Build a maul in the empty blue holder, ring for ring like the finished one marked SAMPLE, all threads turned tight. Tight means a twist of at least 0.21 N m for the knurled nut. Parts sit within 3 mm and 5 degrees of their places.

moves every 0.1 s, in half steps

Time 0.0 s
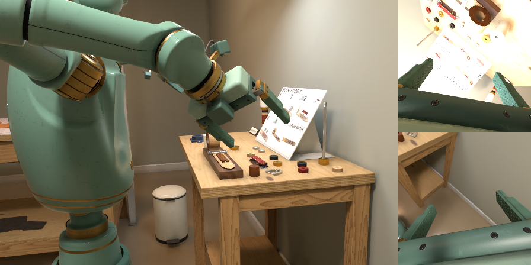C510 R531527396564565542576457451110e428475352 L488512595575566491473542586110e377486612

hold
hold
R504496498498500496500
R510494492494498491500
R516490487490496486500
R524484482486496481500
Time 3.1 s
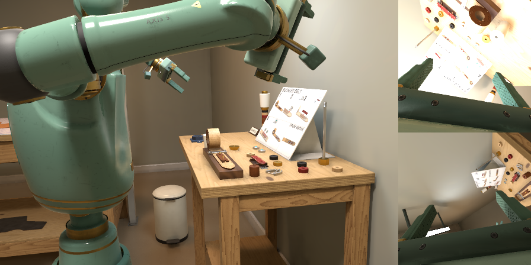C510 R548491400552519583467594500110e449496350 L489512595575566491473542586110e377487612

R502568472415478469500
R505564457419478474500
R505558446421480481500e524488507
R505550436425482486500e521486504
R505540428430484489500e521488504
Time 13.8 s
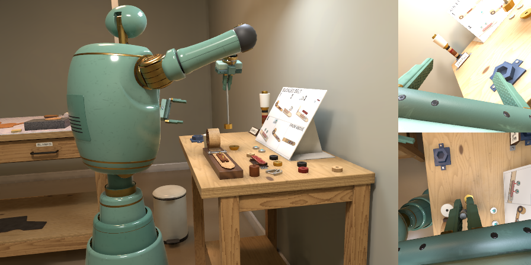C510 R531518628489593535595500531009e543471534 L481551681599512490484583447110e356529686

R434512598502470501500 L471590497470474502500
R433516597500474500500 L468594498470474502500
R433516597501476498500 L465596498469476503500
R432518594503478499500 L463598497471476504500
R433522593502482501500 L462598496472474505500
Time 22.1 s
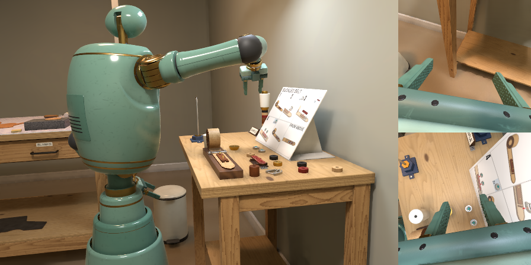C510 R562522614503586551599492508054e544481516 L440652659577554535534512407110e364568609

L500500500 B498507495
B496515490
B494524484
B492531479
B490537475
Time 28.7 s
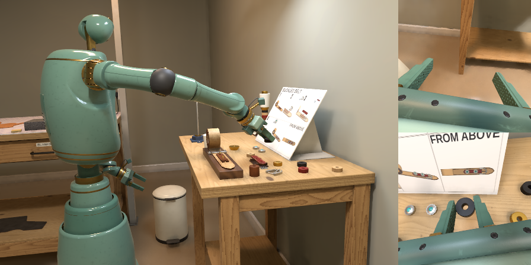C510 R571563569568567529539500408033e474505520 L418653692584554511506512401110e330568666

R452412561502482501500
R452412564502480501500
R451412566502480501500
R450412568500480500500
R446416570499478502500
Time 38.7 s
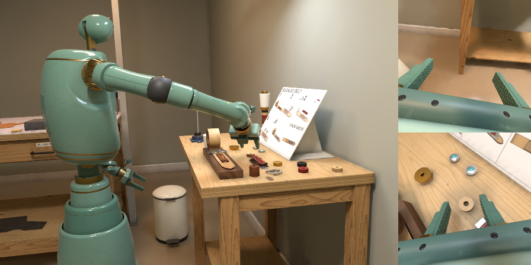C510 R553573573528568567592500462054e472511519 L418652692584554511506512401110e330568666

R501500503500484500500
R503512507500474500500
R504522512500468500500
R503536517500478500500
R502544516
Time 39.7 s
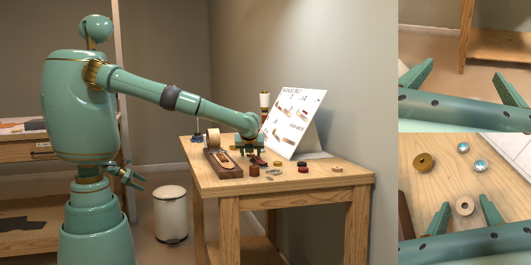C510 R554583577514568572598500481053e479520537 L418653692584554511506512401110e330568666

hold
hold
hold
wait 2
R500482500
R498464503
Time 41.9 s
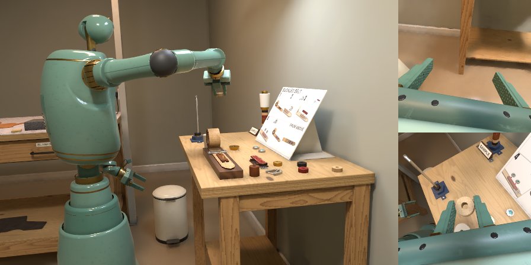C510 R524521620514569571598500481033e475489521 L418653692584554511506512401110e330568666

R437476590
R438484593
R436492592
R436496592503500499500
R436500592
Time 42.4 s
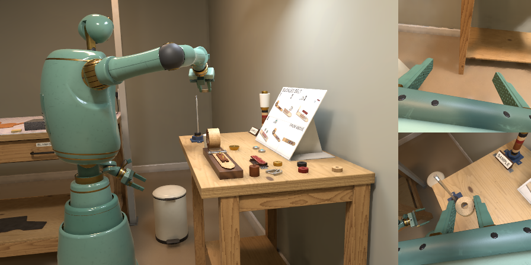C510 R508518644514568572598500481033e480484533 L418653692584554511506512401110e330568666

R437504590
R443506582e517482569
R455506564e510480557
R471504540e506490538
R485500519
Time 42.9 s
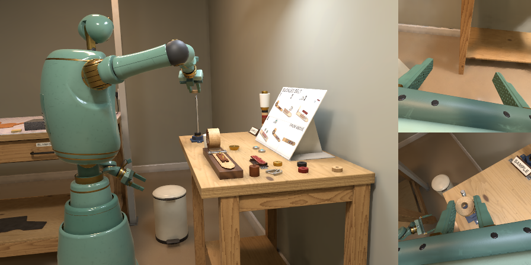C510 R496520661514568572598500481033e484480549 L418653693584554511506512401110e330568666

hold
hold
hold
R502500511
R505502525
R507502536
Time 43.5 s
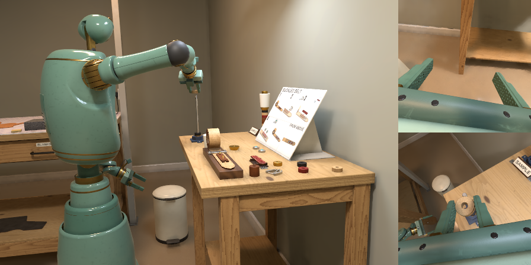C510 R496520663513568572598500481033e484480552 L418652692584554511506512401110e330568666

R508504539
R506508531
R502512518
R499514512
R500516507
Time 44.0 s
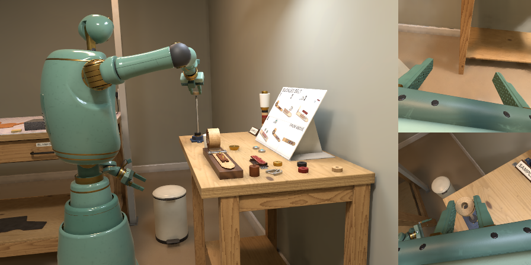C510 R498522670513568572598500481033e485482559 L418653693584554511506512401110e330568666

R499514504
R498512499
hold
R499502497
hold
R500500500
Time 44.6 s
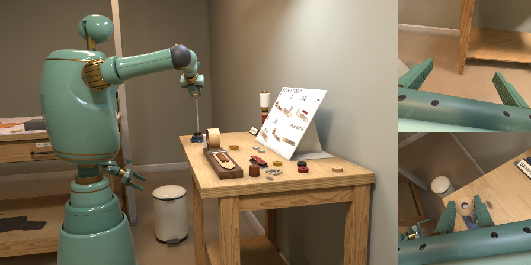C510 R498525670514568572598500481033e486483559 L418653693584554511506512401110e330568666

R500504500
R498520499
R498542499
R500568500
R498590499498500499500
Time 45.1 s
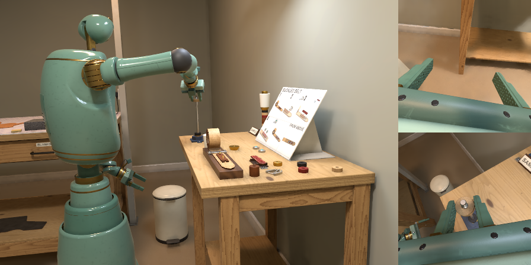C510 R498534670514568572598500481033e486488559 L418653692584554511506512401110e330568666

R498598499
R498600499e502552508
R498600499e499554509
R498598499e497558508
R498592499e494560508
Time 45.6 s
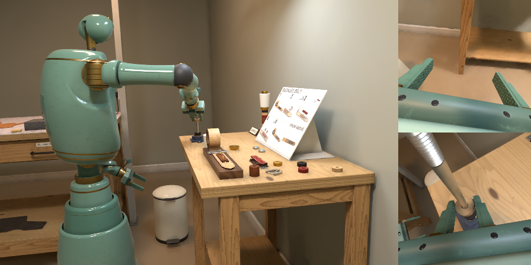C510 R498557670514568572598500481033e486502562 L418652693584554511506512401110e330568666

R498580499e494554508
R498552499e495534504
R498528499
hold
R498502499
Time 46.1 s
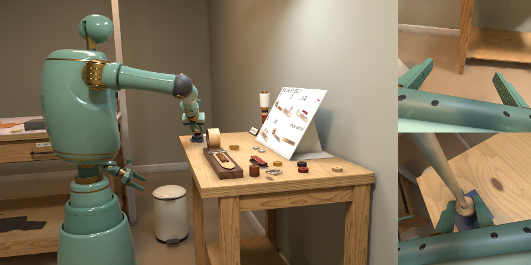C510 R498572670514568572598500481033e485510563 L418652692584554511506512401110e330568666

hold
hold
R498500499500500500521
R498498499
hold
R499492497
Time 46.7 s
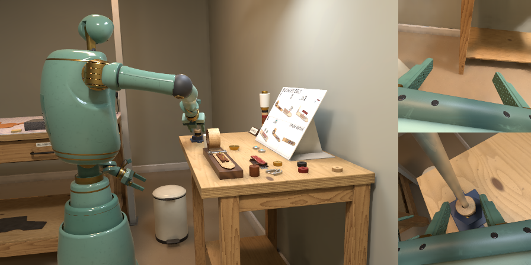C510 R498572670514568572598500481054e485510563 L418653692584554511506512401110e330568666

R497488486
R494478469
R497466443500504500500
R503456423500510500500
R520450410500522500500e490472411
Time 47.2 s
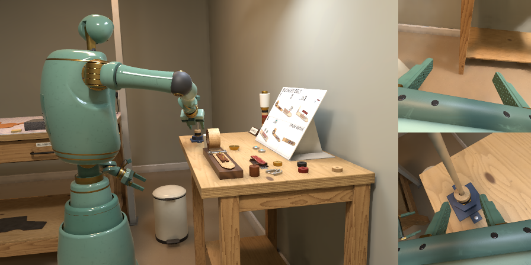C510 R497566662516568572598500479054e485507551 L418653693584554511506512401110e330568666

R536448404500532500500e484472412
R544448402499538502500e479474416
R548452400499540502500e474478420
R551452399500540500500e470478422
R550456396500540500500e467480427
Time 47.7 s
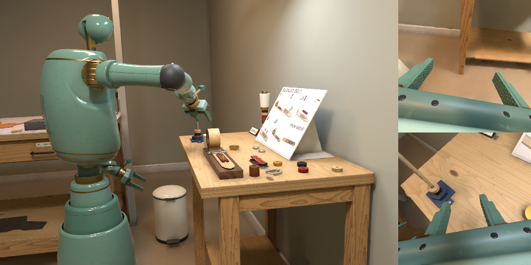C510 R508552634538568563585500448054e479501530 L418652693584553511506512401110e330568666

R550460394500540500500e463482429
R551464392500538500500e462482438
R551468392500538500500e459484439
R552472390498538499500e459488446
R553476389498536499500e458490451
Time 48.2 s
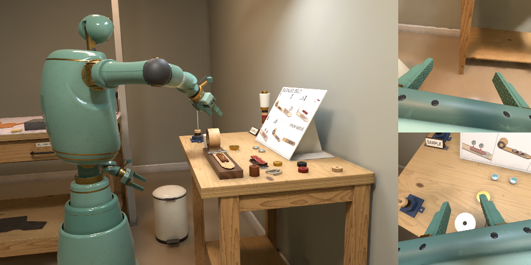C510 R520544609555568548566500425054e469497513 L418652692584554511506512401110e330568666

R553480389500536500500
R553482389500536500500
R551486387499534502500
R548494385499532502500
R543502385498532499500
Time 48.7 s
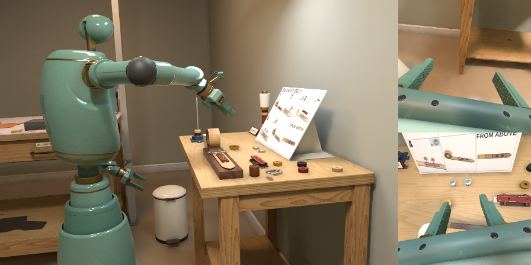C510 R535540578568568527537500407054e459496502 L418652692584554511506512401110e330568666

R538512386498530499500
R533522385498528499500
R528530386500526500500
R522538387500526500500
R517546391498522499500
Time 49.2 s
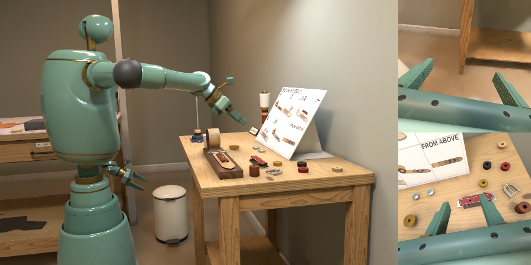C510 R543545551572568511515500401054e450498496 L418652692584554511506512401110e330568666

R514552394498520499500
R509558397500518500500
R504562401500518500500
R501564405498516499500
R500562413498514499500
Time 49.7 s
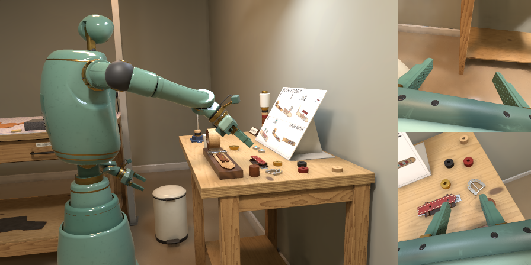C510 R546562522573568497497500400054e445499493 L418652692584554511506512401110e330568666

R500548432500510500500
R498534456500506500500
R498516477
hold
hold
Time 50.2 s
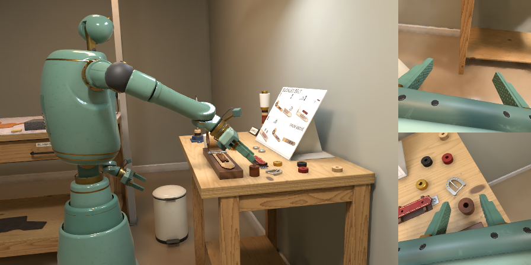C510 R546570511573568494492500400054e445500493 L418652692584554511506512401110e330568666

hold
hold
hold
R501500503
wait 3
R502508501
R506520502
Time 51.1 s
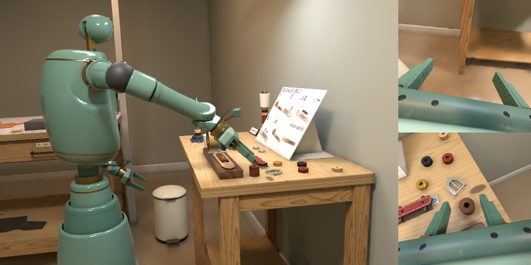C510 R546570511573568494491500400054e446500494 L418652692584554511506512401110e330568666

R510534499
R514542497
R511540498
R507534500
R502522501
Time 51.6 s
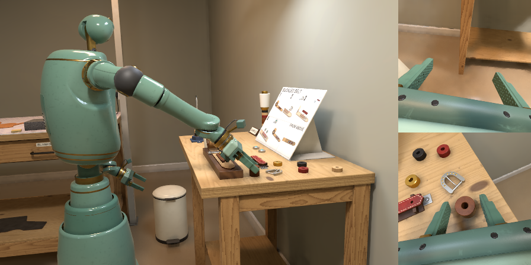C510 R549579511573568494491500400054e451503497 L418653692584554511506512401110e330568666

R499512502500500500468
R498502499
R498498499
R500496500
hold
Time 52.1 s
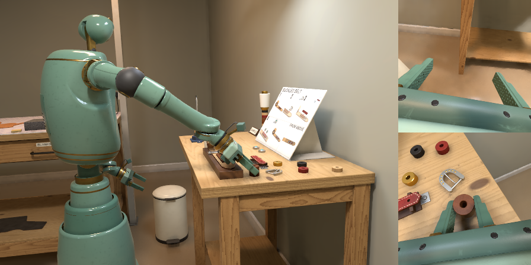C510 R549582511573568494491500400033e452504498 L418652692584554511506512401110e330568666

hold
hold
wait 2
R499484502
R497464505
R492436519500494500500
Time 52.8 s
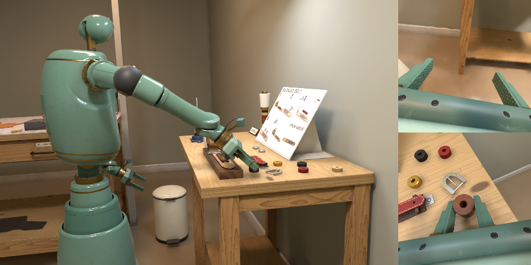C510 R549577512573568494492500400033e451502497 L418652692584554511506512401110e330568666

R488420540500488500500
R480414562500482500500
R478416577500480500500
R475418584502478501500
R472420585502476501500
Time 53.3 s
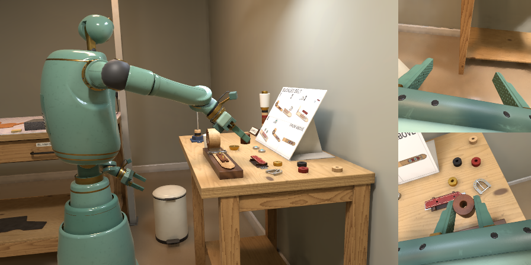C510 R543555529573568506508500400033e443498492 L418653692584554511506512401110e330568666

R473420588500474500500
R471420586500474500500
R472422589502474501500
R470426591502474501500
R469430597500474500500
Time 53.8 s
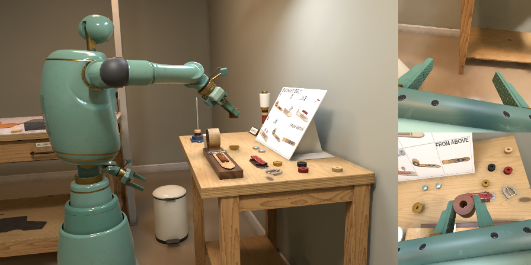C510 R535535552570568522531500405033e442496492 L418652692584554511506512401110e330568666

R467436600500472500500
R467442603502470501500
R465448606502470501500
R463456610500470500500
R462464611500468500500e549490531
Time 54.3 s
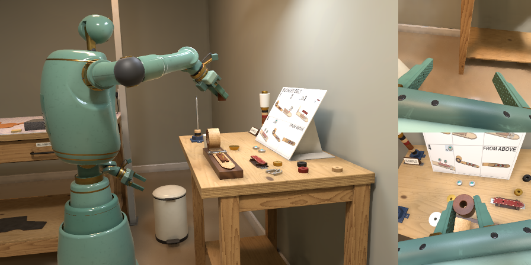C510 R527523576563568538552499415033e451496497 L418652692584554511506512401110e330568666

R460472613502468501500e552484537
R459478612502468501500
R458486614500468500500
R458488614501466498500
R457492615503466499500
